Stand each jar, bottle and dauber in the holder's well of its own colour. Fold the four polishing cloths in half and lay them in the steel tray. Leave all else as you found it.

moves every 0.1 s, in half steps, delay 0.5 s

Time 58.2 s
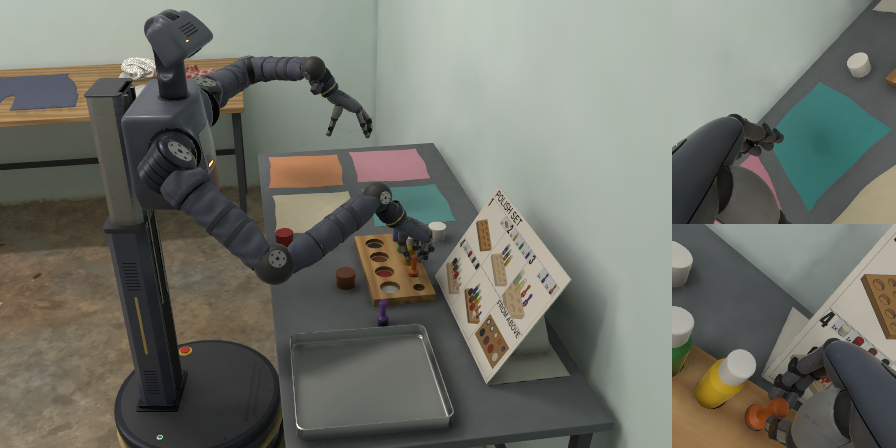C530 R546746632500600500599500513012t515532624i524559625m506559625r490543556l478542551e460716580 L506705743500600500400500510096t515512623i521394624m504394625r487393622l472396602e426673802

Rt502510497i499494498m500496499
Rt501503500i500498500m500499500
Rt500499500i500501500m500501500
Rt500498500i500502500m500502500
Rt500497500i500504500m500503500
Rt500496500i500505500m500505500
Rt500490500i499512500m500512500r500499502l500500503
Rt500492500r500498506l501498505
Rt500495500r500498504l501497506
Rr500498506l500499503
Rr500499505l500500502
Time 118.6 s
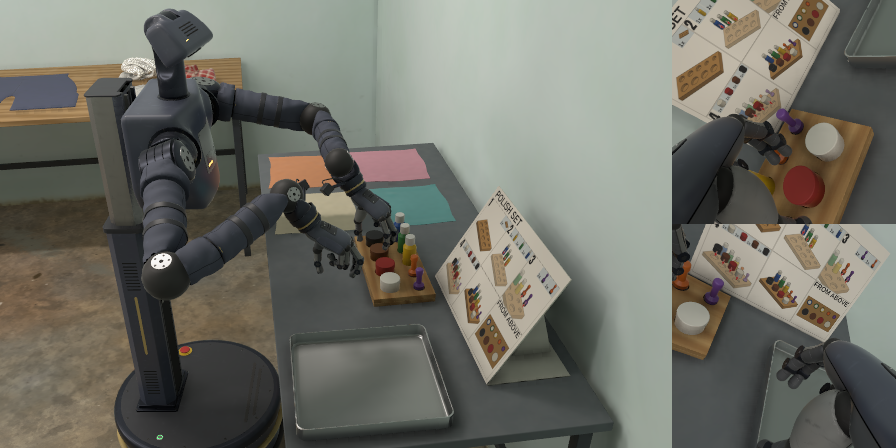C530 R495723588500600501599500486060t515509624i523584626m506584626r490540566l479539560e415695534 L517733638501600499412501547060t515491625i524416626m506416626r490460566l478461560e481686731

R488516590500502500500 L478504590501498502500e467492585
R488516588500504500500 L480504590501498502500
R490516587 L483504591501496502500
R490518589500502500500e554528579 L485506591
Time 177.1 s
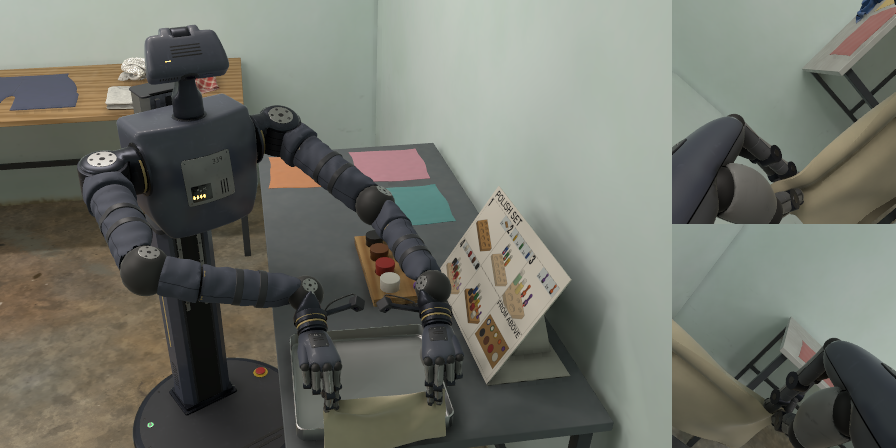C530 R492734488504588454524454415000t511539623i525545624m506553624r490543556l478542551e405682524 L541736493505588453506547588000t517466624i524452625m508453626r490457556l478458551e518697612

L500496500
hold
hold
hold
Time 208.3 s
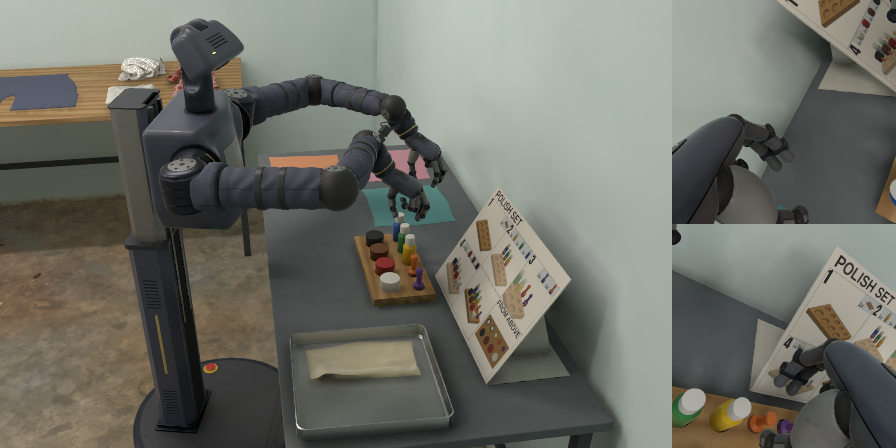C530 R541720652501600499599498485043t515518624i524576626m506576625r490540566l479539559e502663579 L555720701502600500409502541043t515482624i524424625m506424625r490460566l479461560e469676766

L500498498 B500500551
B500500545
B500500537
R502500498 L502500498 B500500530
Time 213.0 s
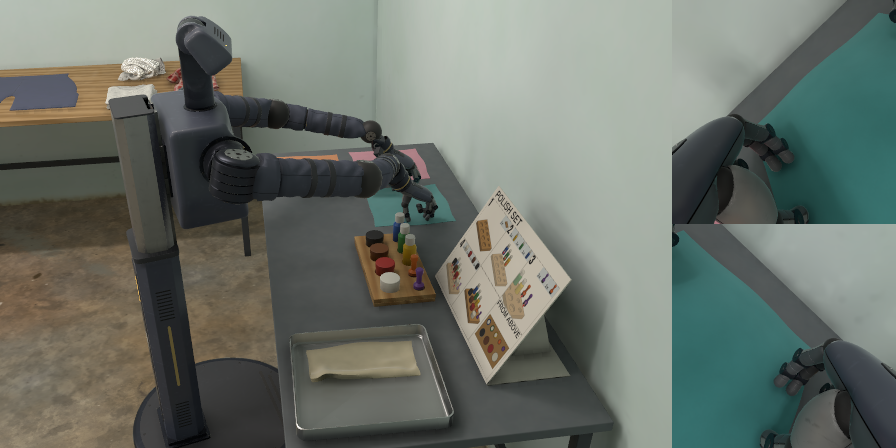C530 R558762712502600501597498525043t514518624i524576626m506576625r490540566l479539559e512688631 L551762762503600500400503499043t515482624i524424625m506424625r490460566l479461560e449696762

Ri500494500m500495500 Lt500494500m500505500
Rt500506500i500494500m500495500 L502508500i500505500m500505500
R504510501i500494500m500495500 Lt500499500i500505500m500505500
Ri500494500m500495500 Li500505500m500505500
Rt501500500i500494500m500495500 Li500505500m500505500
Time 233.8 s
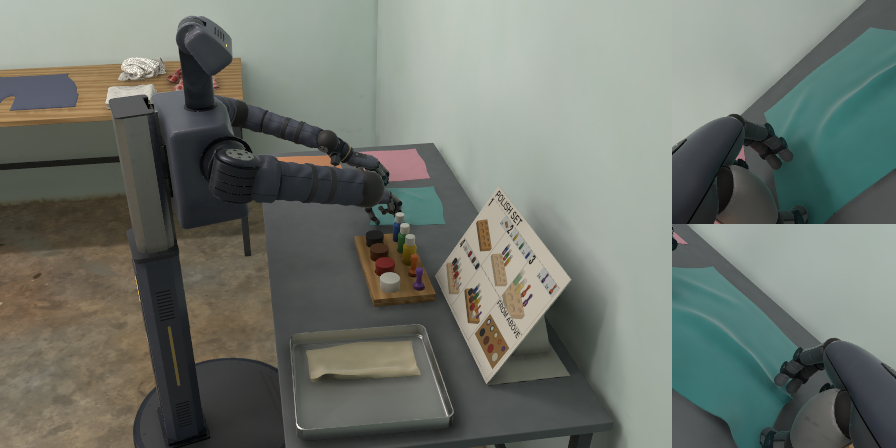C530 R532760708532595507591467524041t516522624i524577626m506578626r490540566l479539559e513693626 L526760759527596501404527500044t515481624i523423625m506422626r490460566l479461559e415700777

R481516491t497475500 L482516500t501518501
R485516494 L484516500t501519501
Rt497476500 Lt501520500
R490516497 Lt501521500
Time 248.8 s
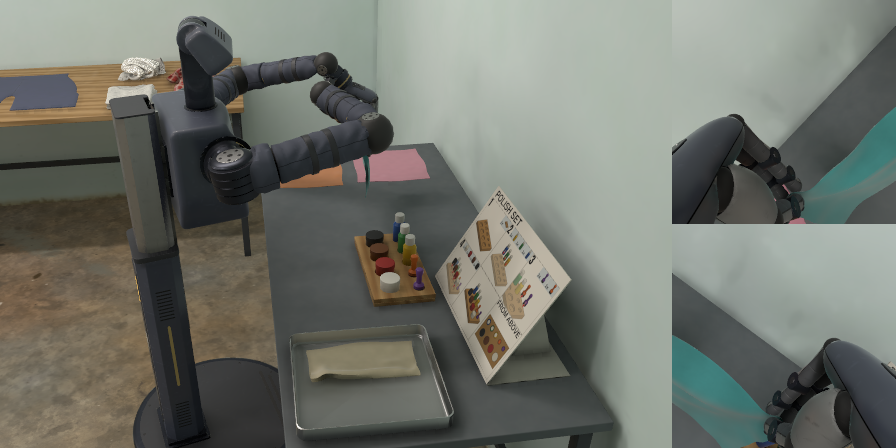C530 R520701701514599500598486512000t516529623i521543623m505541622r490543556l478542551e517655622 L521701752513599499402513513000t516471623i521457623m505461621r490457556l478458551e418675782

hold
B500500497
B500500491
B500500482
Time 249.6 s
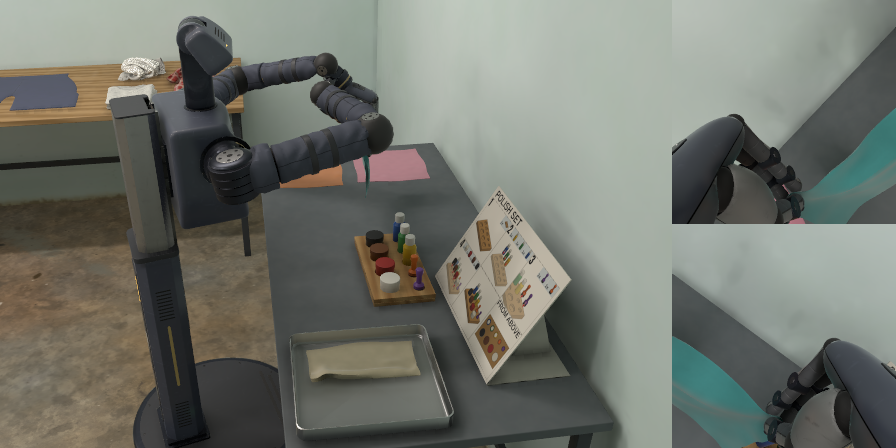C530 R521701700514599500598486511000t516529623i521543623m505541622r490543556l478542551e517655621 L522701750514599499402514514000t516471623i521457623m505461621r490457556l478458551e419676782

L502498498 B500500446
L502498496 B500500440
B500500434
R500498498 B500500429
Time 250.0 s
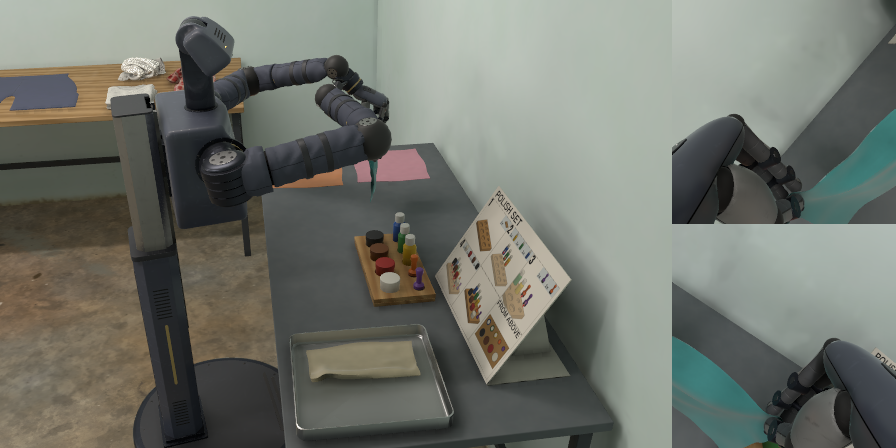C530 R526701688514599498599486501000t516529623i521543623m505541622r490543556l478542551e515655610 L532701738514599498404514523000t516471623i521457623m505461621r490457556l478458551e432676780

B500500425
B500500422
L499500498 B500500419
R497500499 B500500417
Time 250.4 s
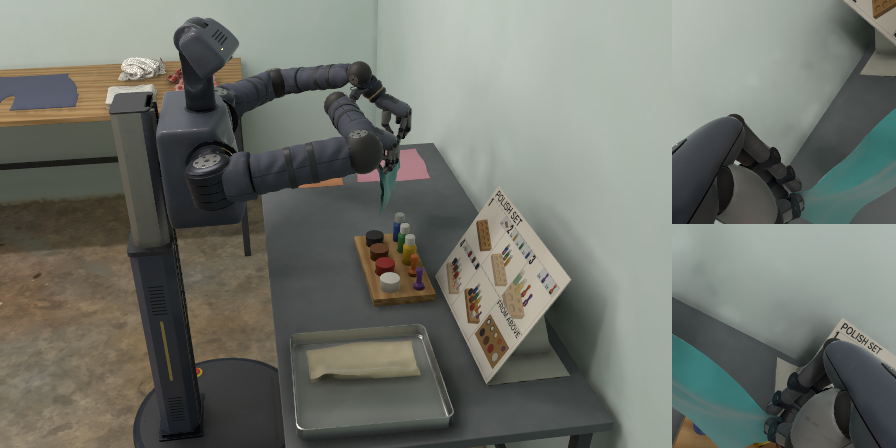C530 R532701666513599496598486484000t516529623i521543623m505541622r490543556l478542551e507655591 L547701714513599495409514540000t516471623i521457623m505461621r490457556l478458551e456676772

B500500416
R499500498 B500500415
B500500415
B500500416
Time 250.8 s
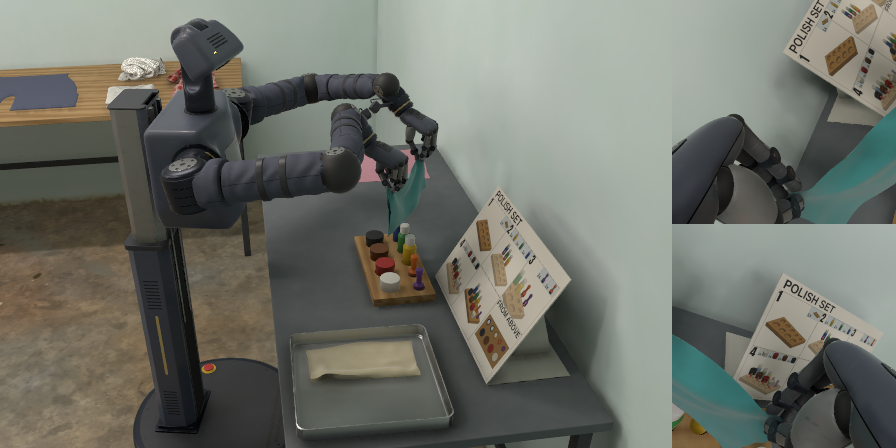C530 R534701636512599493591486462000t516529623i521543623m505541622r490543556l478542551e492655569 L559701679512599493421514559000t516471623i521457623m505461621r490457556l478458551e484676757

B500500418
B500500420
B500500423
B500500428
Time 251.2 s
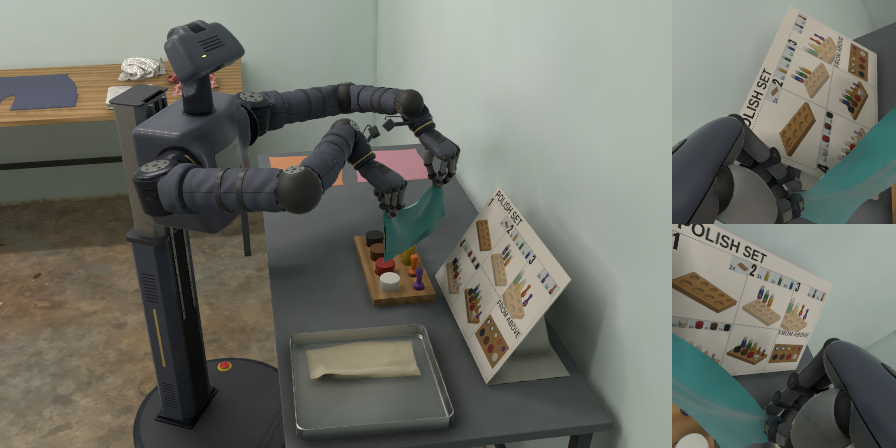C530 R528701603510599490579486440000t516529623i521543623m505541622r490543556l478542551e471655548 L563701639510599490438514577000t516471623i521457623m505461621r490457556l478458551e510676733

B500500433
B500500438
R501498503 B500500444
L501498503 B500500450
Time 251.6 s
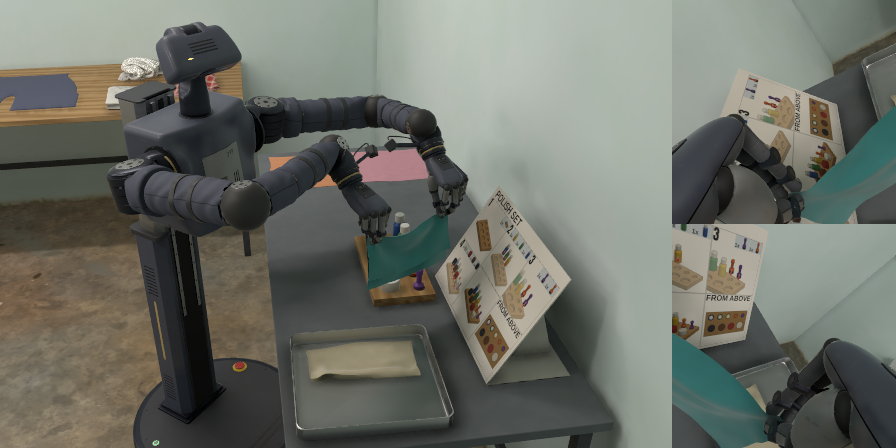C530 R515701575507599488563486423000t516529623i521543623m505541622r490543556l478542551e447655535 L558701601507599488458514590000t516471623i521457623m505461621r490457556l478458551e528676705

B500500457
B500500464
R501500503 L501500503 B500500472
B500500480
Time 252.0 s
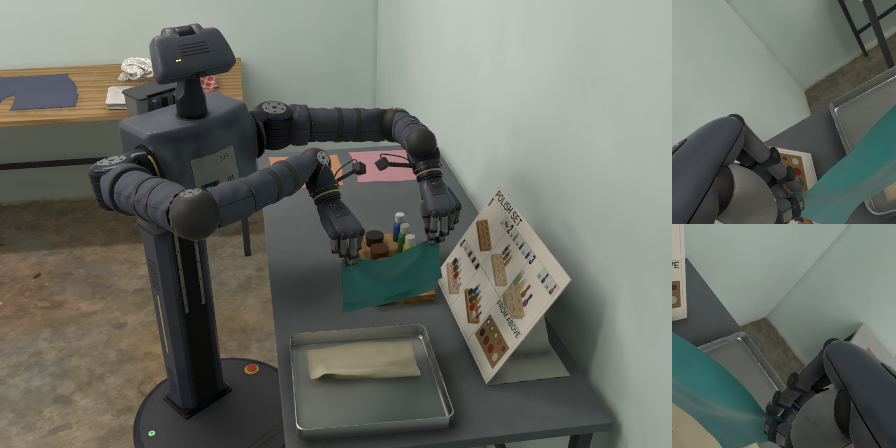C530 R500701555505599487547486413000t516529623i521543623m505541622r490543556l478542551e426655529 L547701573505599487476514596000t516471623i521457623m505461621r490457556l478458551e538676681

B500500488
L501500503
hold
hold
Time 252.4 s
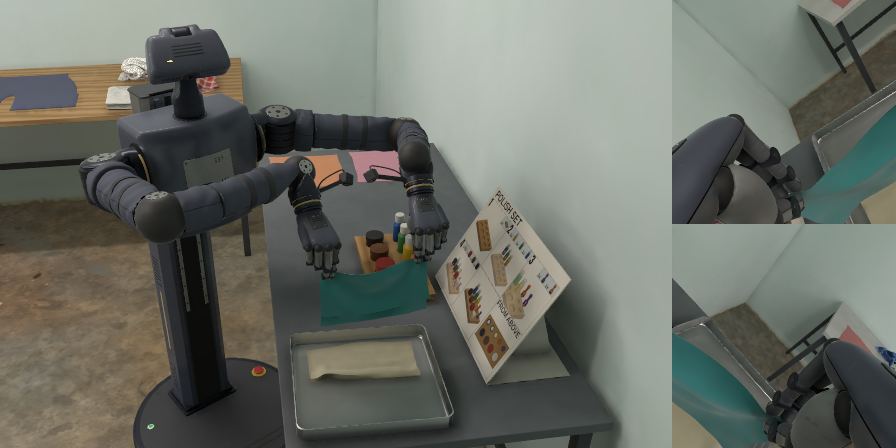C530 R490701545504599487537486408000t516529623i521543623m505541622r490543556l478542551e413655527 L539701558503599487487514598000t516471623i521457623m505461621r490457556l478458551e541675666

hold
R500500500
hold
hold
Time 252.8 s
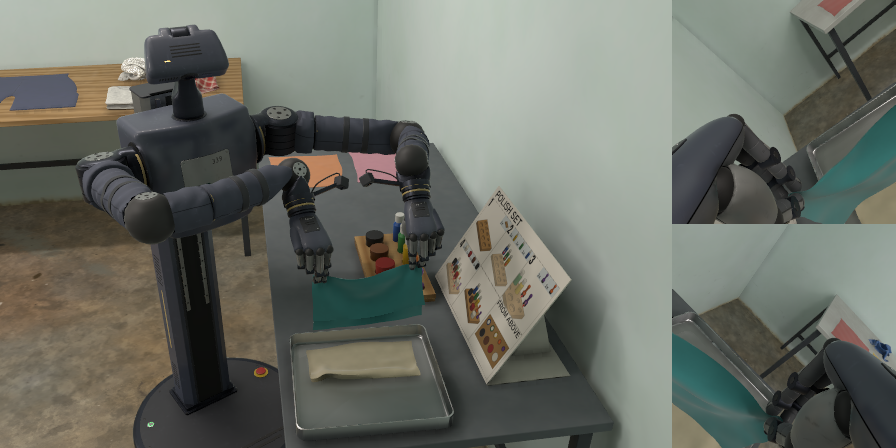C530 R487701543503599486535486407000t516529623i521543623m505541622r490543556l478542551e411655527 L537701555503599486489514598000t516471623i521457623m505461621r490457556l478458551e542676663

hold
hold
hold
hold
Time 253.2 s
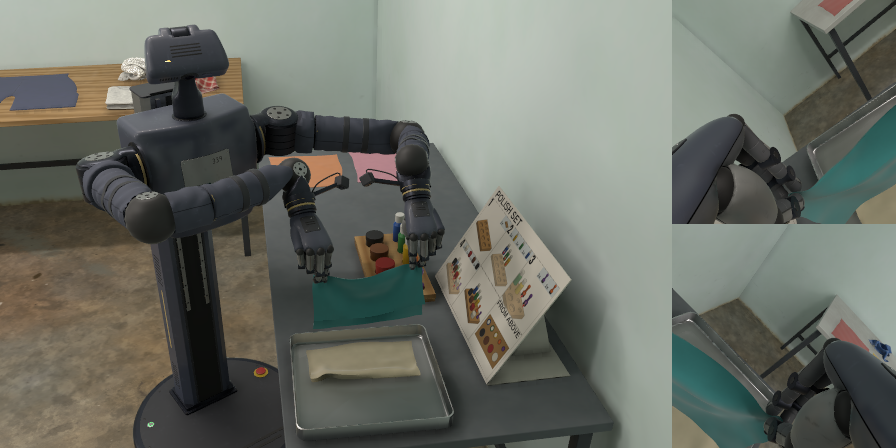C530 R488701544503599486535486407000t516529623i521543623m505541622r490543556l478542551e411655527 L537701555503599486489514598000t516471623i521457623m505461621r490457556l478458551e542676663

hold
R499504491500502500500 L500502489500502500500
R497508480498506499500 L499506476498506499500
R496512466496510499500 L498512461498508499500
R496516455496510499500 L498516450496510499500
R497518447496512500500 L499516442496510499500
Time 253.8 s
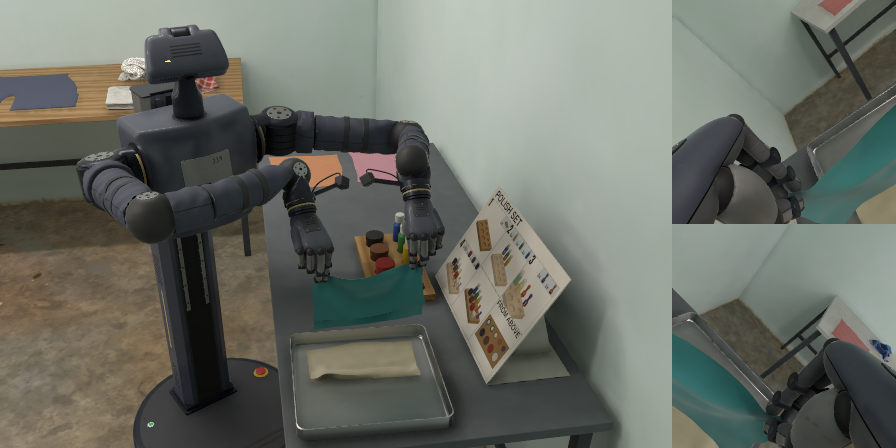C530 R488701544503599486535486407000t516529623i521543623m505541622r490543556l478542551e411655527 L537701555503599486489514598000t516471623i521457623m505461621r490457556l478458551e542676663

R497520443496512500500 L499518437494510498500
R497518441494510500500 L498518435494510498500
R497518441494506498500 L498518435494508500500
R499518442494504498500e486502492 L498516435494504500500
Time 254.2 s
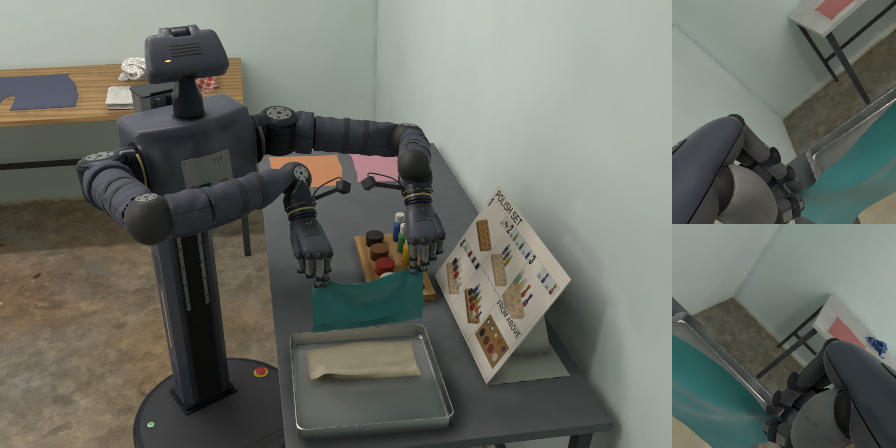C530 R487703539503599484530484406000t516529623i521543623m505541622r490543556l478542551e409656526 L537703549503599485493515599000t516471623i521457623m505461621r490457556l478458551e541677656

R500516440494502500500 L500516434494502498500i499506497
R502512441494500500500 L502514434494502498500
R504514439494500500500 L506514436494500500500
R506514440494500498500 L509514435494498500500e477502444
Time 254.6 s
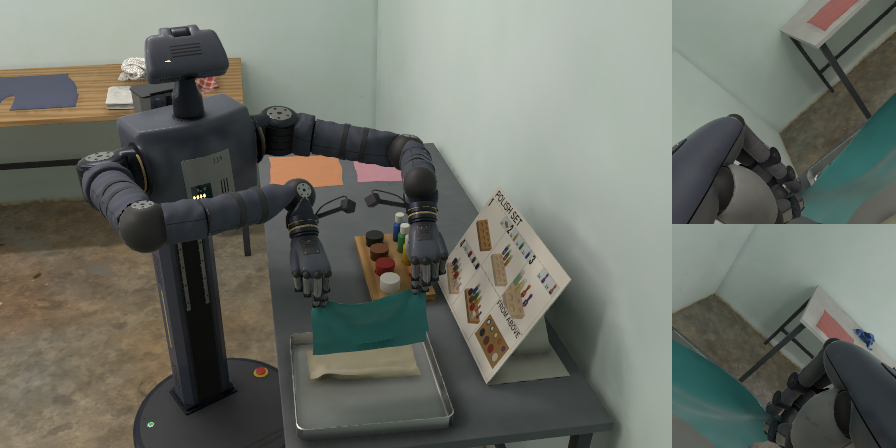C530 R487707526502598481523481405000t516529623i521543623m505541622r490543556l478542551e407659524 L537707535502598482501518598000t516471623i521457623m505461621r490457556l478458551e539680644

R508514441494500498500 L509514435492500499500e475500443
R508514441494500500500 L509512435492500499500
R510514442494500500500 L510516435492500499500
R509516443492500499500 L510518435493498497500
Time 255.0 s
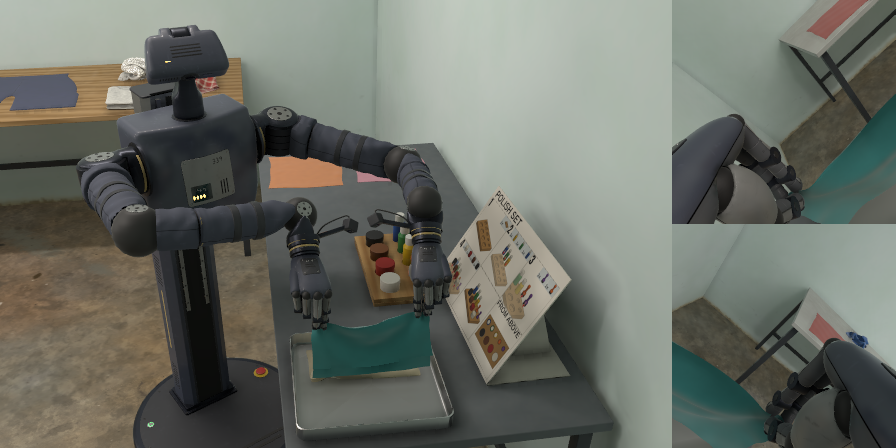C530 R487711513502597477522477405000t516529623i521543623m505541622r490543556l478542551e404660523 L537710521502598478503522598000t516471623i522457623m505461621r490457556l478458551e535683632

R507520445490500498500 L508520436490498498500
R505520450490500498500 L507520445490500498500
R505518459492500499500e506510502 L507520455490500498500
R505512472494500498500e506504502 L504514469
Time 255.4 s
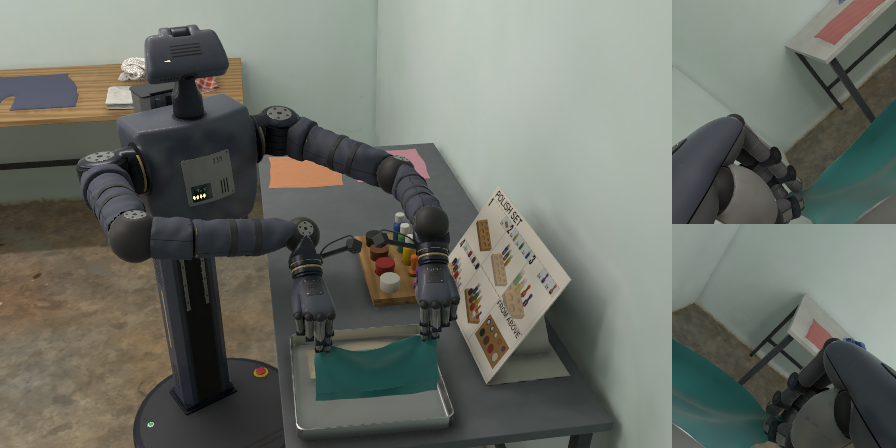C530 R489714500502596473522473406000t516529623i521543623m505541622r490543556l478542551e404663522 L539713507502596474503526596000t516471623i522457623m505461621r490457556l478458551e529683619

R502508484494500498500 L502510479494500498500
R501504492 L502504490
R499500497
hold
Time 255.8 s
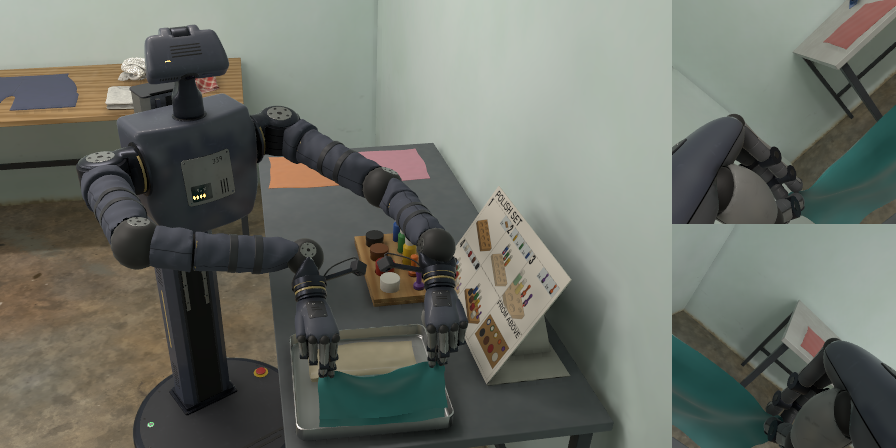C530 R491718488503594467521467408000t516529623i521543623m505541622r490543556l478542551e404666522 L541718494503595468503532595000t516471623i522457623m505461621r490457556l478458551e520684607

hold
hold
hold
hold
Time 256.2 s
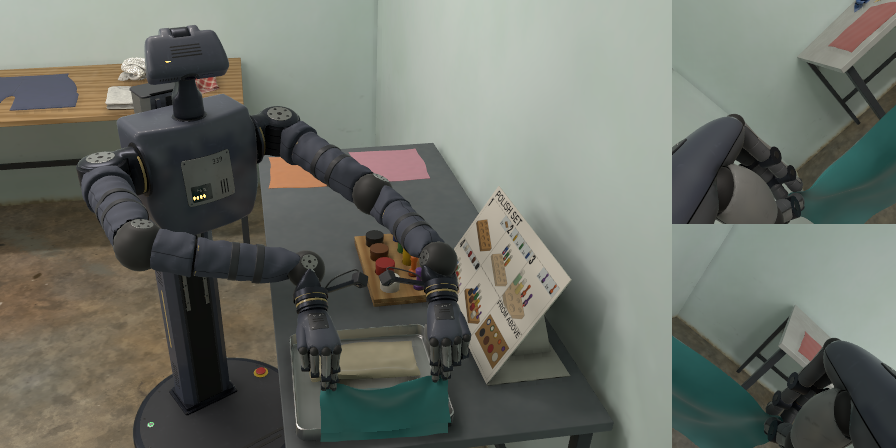C530 R492719485504593464521464409000t516529623i521543623m505541622r490543556l478542551e405666523 L542719490504593465503535593000t516471623i522457623m505461621r490457556l478458551e517684604

hold
hold
hold
hold
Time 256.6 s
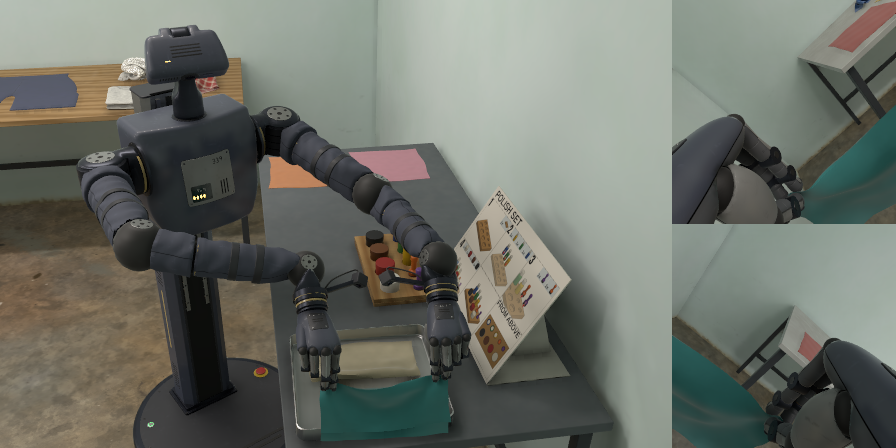C530 R491719485504593464521464409000t516529623i521543623m505541622r490543556l478542551e405666522 L542719490504593464503535593000t516471623i522457623m505461621r490457556l478458551e517685604

hold
hold
hold
R500506500 L500506500
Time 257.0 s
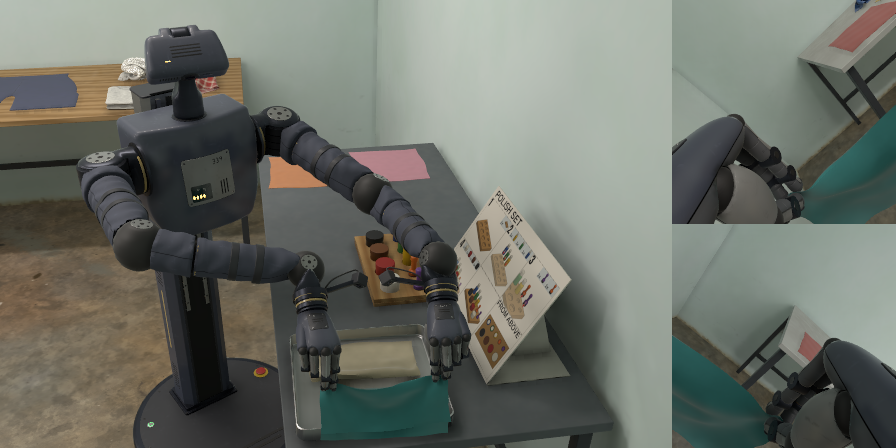C530 R491719485504593464521464409000t516529623i521543623m505541622r490543556l478542551e405666522 L542719490504593464503535593000t516471623i522457623m505461621r490457556l478458551e517685604

R500512500 L499512502
R500520504 L499520504
R500524506502500501500 L500524506500498500500
R499528508 L499530508502498501500
R498530510502500501500 L497530512
R498530516502498501500 L498528516504500501500
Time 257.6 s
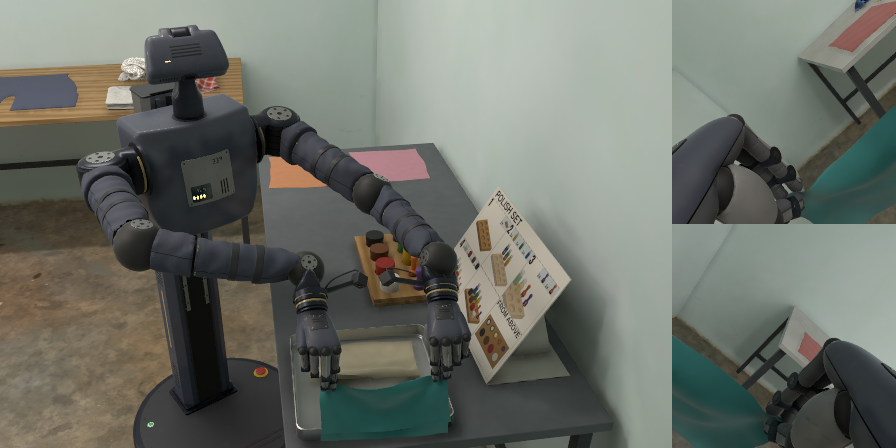C530 R491720485504593464521464409000t516529623i521543623m505541622r490543556l478542551e405667522 L542720490504593465503535593000t516471623i522457623m505461621r490457556l478458551e517685604

R496526520504498500500 L498528521
R497522525504500500500e504502501 L497524525504500501500
R495520528506502500500e506502502 L495520528506500500500
R496516531506500500500 L495516528506500500500
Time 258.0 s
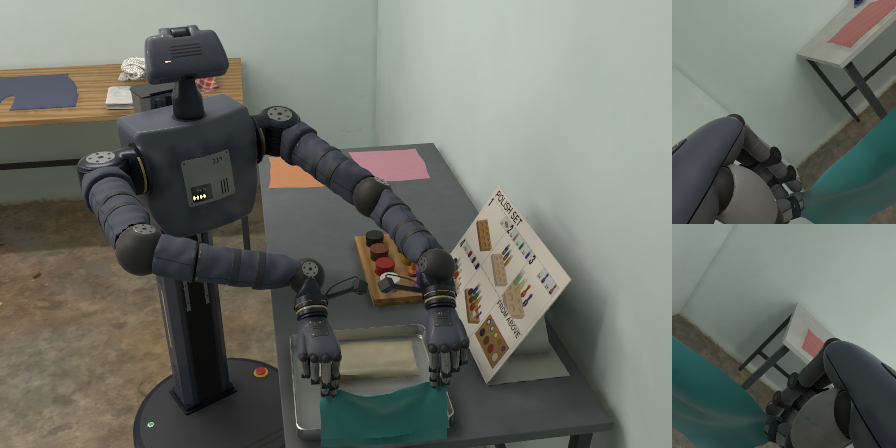C530 R491725486503594465521465409000t516529623i521543623m505541622r490543556l478542551e405670523 L542726491504594465502535594000t516471623i522457623m505461621r490457556l478458551e517689606

R495518530506500500500 L497518529506500500500
R495518528506500502500 L495518528506502500500e519500529
R496520526506500502500 L495520528506502502500e518500526
R498520527506500500500 L498518527506500502500e513506522
